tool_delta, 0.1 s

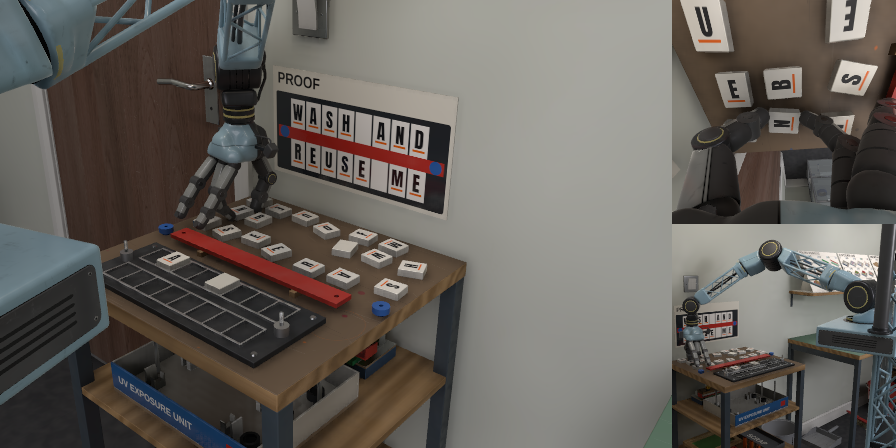R -176 501 1240, 1 100 0, -73 0 -68, 39, tips 0 -32 176, 30 119 162, 0 31 178, -30 122 158. Base. Camera 524, 1 40 92, 100 -2 0

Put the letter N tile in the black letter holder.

R500500488500500500484t500514496i500494505m500478493r500492506 B500500500
